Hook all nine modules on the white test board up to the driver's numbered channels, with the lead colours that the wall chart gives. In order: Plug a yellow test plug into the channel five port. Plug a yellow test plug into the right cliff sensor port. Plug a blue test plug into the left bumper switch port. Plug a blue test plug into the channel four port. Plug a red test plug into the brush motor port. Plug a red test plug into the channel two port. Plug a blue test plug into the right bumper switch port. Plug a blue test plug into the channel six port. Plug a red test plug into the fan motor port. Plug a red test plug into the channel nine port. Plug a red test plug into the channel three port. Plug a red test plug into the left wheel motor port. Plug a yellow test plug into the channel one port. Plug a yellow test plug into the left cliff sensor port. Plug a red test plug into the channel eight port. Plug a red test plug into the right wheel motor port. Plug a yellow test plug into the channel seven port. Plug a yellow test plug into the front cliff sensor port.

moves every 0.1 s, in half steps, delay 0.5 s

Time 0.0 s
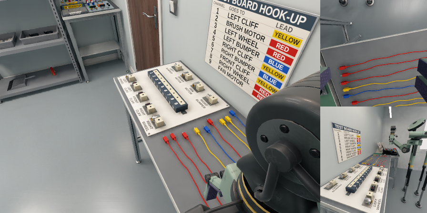C541 R524589272501600500477500597120e558568199

hold
B500501501
B500505505
B500511510
B500517515
B500522519
B500527524
B500531528
B500535532
B500539535
B499541537
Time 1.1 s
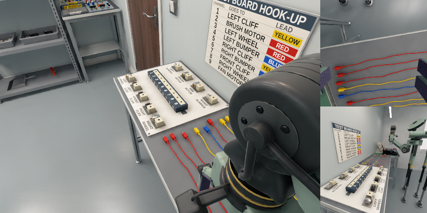C541 R520589280501600500474500597120e557568210

B499542538
B499544540
B500545542
B499545541
B499544540
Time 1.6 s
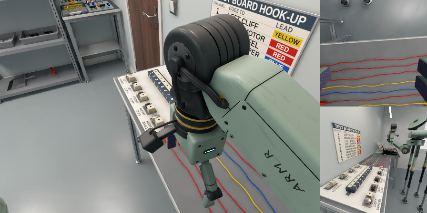C541 R506589306501600500464500593120e550568243

B499543539
B500540537
B500539535
B500535531
B500531528
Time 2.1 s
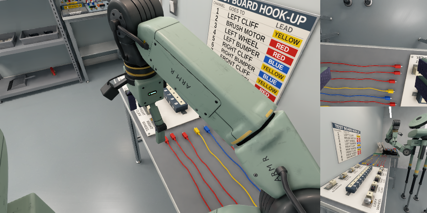C541 R485589336501600500452501588120e538568274

B500526524
B500522520
B500517515
B500511510
B500505505
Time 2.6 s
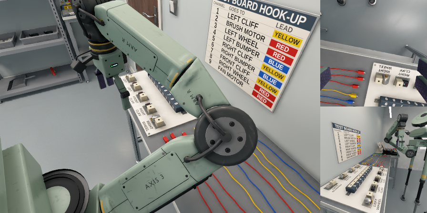C541 R459589364501600500440501580120e519568313

hold
hold
hold
hold
hold
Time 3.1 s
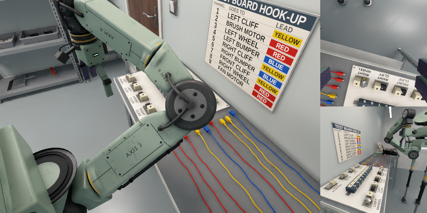C541 R447589374501600500436501577120e511568325

hold
R498500501500502500500
R496498501503504501500e499502504
R492496501503506501500e501506508
R488496502503508503500e500508513
R484496503503510503500e499508515
R482494504506512504500e499510517
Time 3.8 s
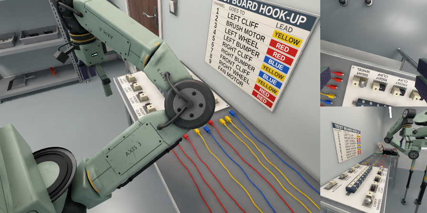C541 R447589374501600500436500577120e511568325

R480494502506514506500e500512519
R477492501507518508500e499516523
R475490502507520508500e498516526
R472488503507524510500e495518531
R469488502508526512500e496520533
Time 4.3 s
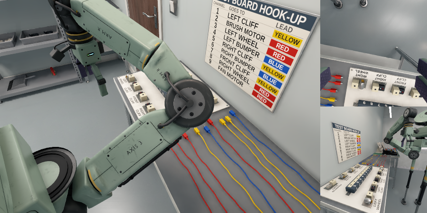C541 R444588375499600503441497581120e511569327

R466488500507526515500e493522536
R465486501507528517500e493524536
R464484499506530519500e490526539
R463482497505532522500e488528542
R463482497502534525500e487530544
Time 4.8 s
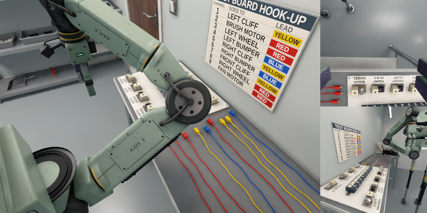C541 R438585375492599510457488590120e511573333

R461480496500536525500e483528545
R460478494497538530500e478532549
R461478491496538533500e478538549
R463478491492538534500e477538547
R463476491489540537500e472538549
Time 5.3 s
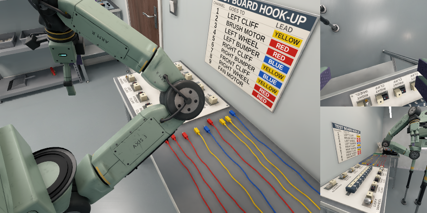C541 R429581375481596520486477596120e508579343

R463474491483542539500e466538551
R465474490479540540500e465540549
R467474488476540542500e465542547
R470474486472540543500e462544546
R473474488466538545500e456546546
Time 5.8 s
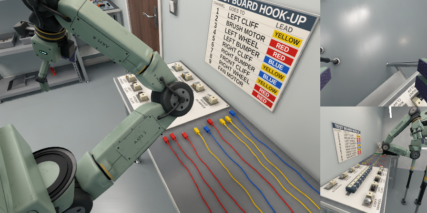C541 R419576373462589526525483595120e503587355

R473474488460538546500e450546546
R479466480453530549500e443548546
R502446449449502550500e431548547
R544426416458460545500e426544545
R586422401472430543500e419540543
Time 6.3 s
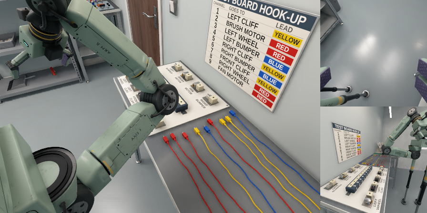C541 R410569370441576527558517579120e494597367

R621434406483414543500e420536538
R645456428489412544500e421538530
R673480448494406546500e416540527
R691502472501402548500e415528523
R700532501509398554500e407530519
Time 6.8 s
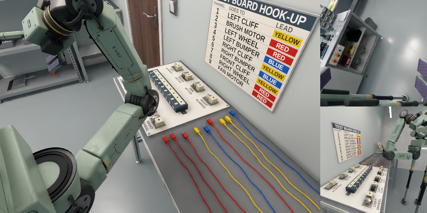C541 R413555357415553498540567563120e479609378

R701560532515398560500e408520515
R689594550522404560500e415512511
R682610538533418557500e441492506
R671604497550438549500e482456504
R659600465564452542500e515430501
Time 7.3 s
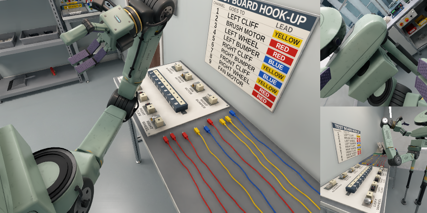C541 R460549344436515425451568555120e455620387

R644602464571460536500e527414498
R627606482572462529500e525414494
R606606504571466523500e522420491
R591600523572468521500e521424487
R575590537569472518500e522428484
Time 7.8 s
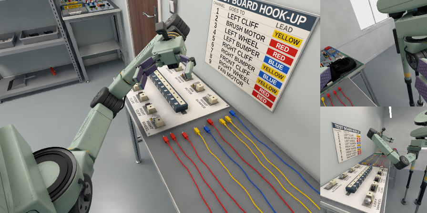C541 R500572349482521404406526523120e444618388

R563578551566474515500e517432482
R551568561565476513500e517434480
R541552569562478509500e517440480
R532538572559482508500e517446480
R525528572557484507500e512448479
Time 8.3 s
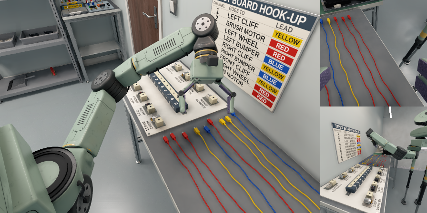C541 R530600350497574433400494498120e452596386

R520518567550488505500e510454480
R515506565545490504500
R511498561543490503500
R508494552537492503500
R507492546532494500500
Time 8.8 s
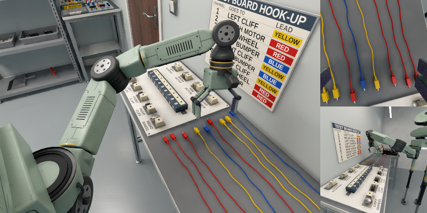C541 R540613365496596473403490478120e456585382

R506490538525494500500
R504492530520496502500
R502492520515498501500
R502494512
R499498504504498499500
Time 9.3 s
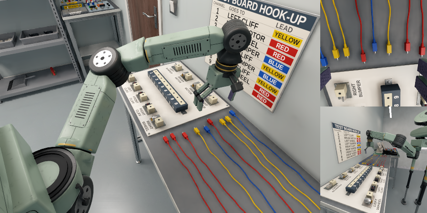C541 R542614382493599510406497467120e459574377

hold
hold
hold
R511500501500500500460
R524502503501500502460
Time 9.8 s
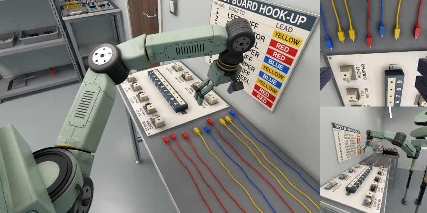C541 R543613387492598520406500465120e459572375

R539508504501502502460
R545514504500502500460
R552524506502500499460
R554532506502500499460
R554542506502500499460
R548546506500500500460
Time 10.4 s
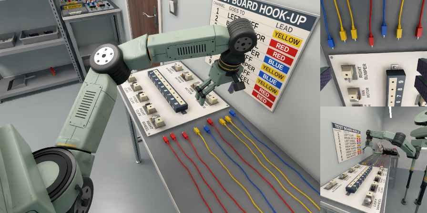C541 R545613387492597521407500464117e462572375

R542548505500500500460
R535546505501500497460
R528540503501500497466
R520532502
R515524501
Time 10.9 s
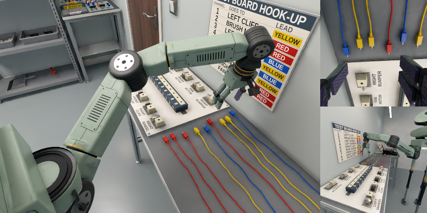C541 R558620389491597521406499465074e475577372

R511516501
R506508500
hold
hold
hold
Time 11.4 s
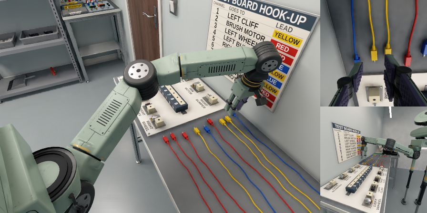C541 R566631390492597521406500465029e482583371

R497504499508498504500
R497510497516496505500
R496516493524494509500
R494520494529492512500
R496530493525492511500
R496538495520492508500
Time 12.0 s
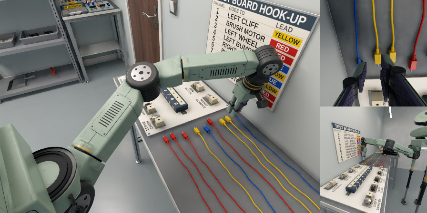C541 R568633390492597521406500465022e484584370

R497538497512496505500
R499534498505498503500
R500526500
R500516500
R500510500
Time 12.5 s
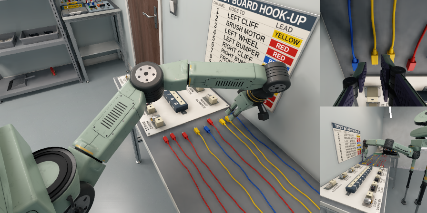C541 R567638389483590539409500460022e487583368

hold
hold
R501506502492502496500
R499504504485502492500
R499502504477500488500
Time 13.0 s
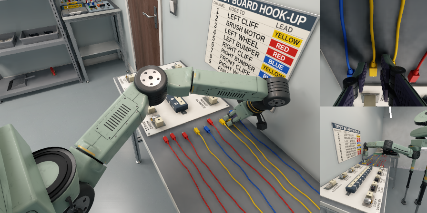C541 R566644388480588543410500457022e489586367

R499502504475500487500
R499502504477500488500
R499502504482502491500
R499502504487500494500
R501502502492500496500
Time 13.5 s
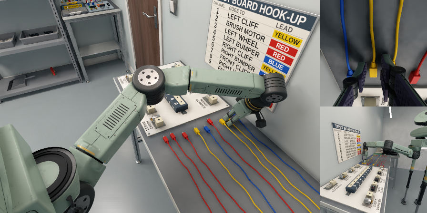C541 R566644389484592535409500458022e486587370

R500502500
hold
hold
R500500500500500500478
hold
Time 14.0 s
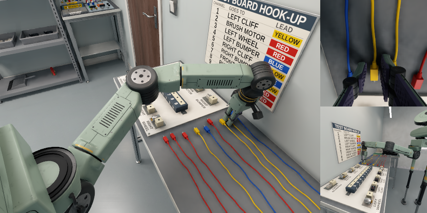C541 R566645390491597521409500458022e482589373

hold
hold
hold
hold
hold
hold
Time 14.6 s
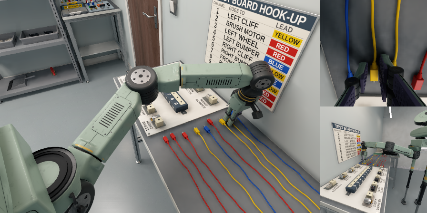C541 R566645390491597521409500458013e482589373

R500492500500498500500
R500476500498494501500
R498452501497488499500
R497430503497482499500
R496410506494472496500
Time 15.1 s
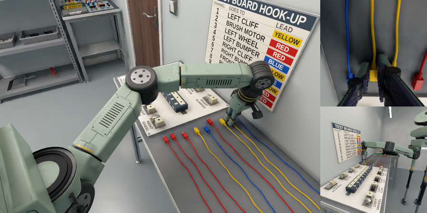C541 R566645390491597521409500458012e482589373

R493396511490462495500
R488394516489456491500
R483402520488450489500
R477416526487448485500
R474426529488444483500
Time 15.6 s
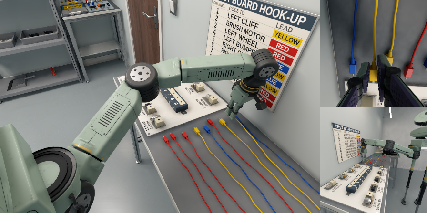C541 R566634390490598518414500449012e483586372

R466440536487446479500
R457446541488448475500
R443456546488452468500
R436462548489456466500
R429468552492460461500
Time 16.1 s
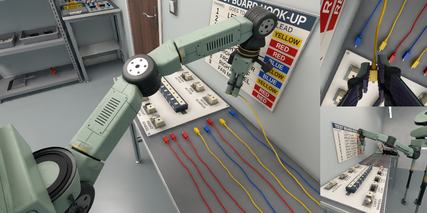C541 R561608396497600503446500416012e482576368

R423476554493464460500e353524539
R415480557497466457500e345546535
R411484556498470454500
R411488556500472456500
R410492554502474455500
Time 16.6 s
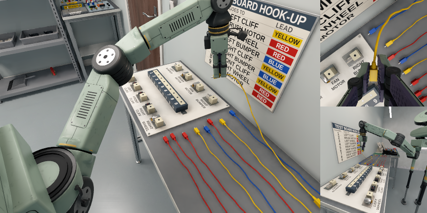C541 R547596407525597497486501401012e455573377

R407498555506474454500
R407502551509474455500
R407508551511474455500
R407514549514476453500
R407528549517478455500
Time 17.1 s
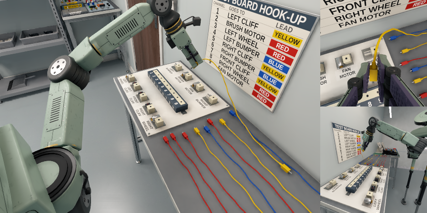C541 R527593420557582507512501401012e423583382

R415546544517482457500
R430576537515488462500
R450608527511494469500
R479622519508498480500
R509614514
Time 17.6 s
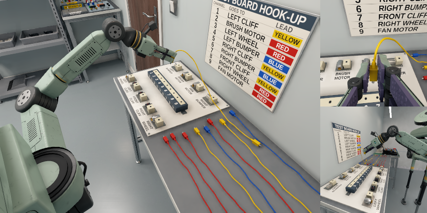C541 R503594433581551530534501406012e390605374

R530592515
R542558518
R539532517
R532516513
R520506508
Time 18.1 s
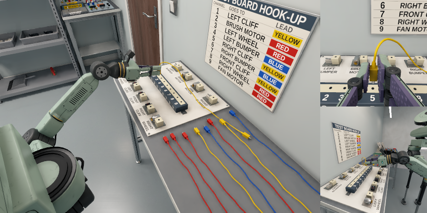C541 R490618441588524540541500409012e379642360

hold
hold
hold
R497506499
R497510499
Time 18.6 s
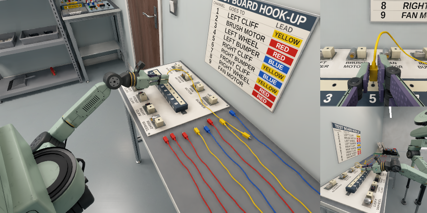C541 R499629445588525540541501409012e385649362

R498510501
R500510500
R500512500
R500514500
R500518500
R500526500
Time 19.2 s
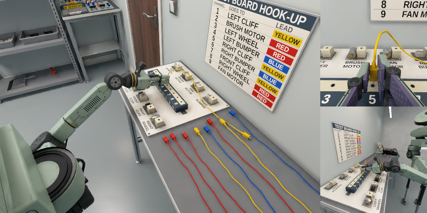C541 R499630445588525540541500409012e385650362

R500530500
R502534499
R502528499
hold
R504514501
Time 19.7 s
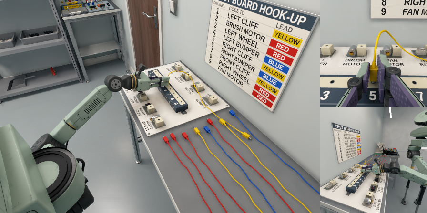C541 R498633445588523540541501409012e386653360

R504504501
R503500501
R502498499
hold
hold
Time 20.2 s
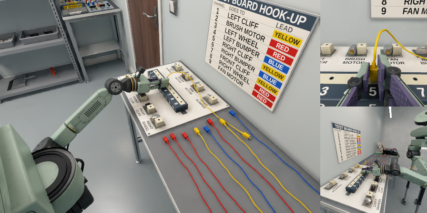C541 R498634445589521541542501409012e386655359

hold
R502500499500502500510
hold
hold
hold
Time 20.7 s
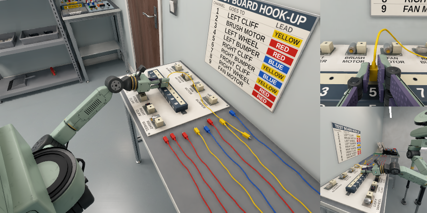C541 R498634445588525540541500409012e385652361

hold
hold
R500500500
hold
R496498499
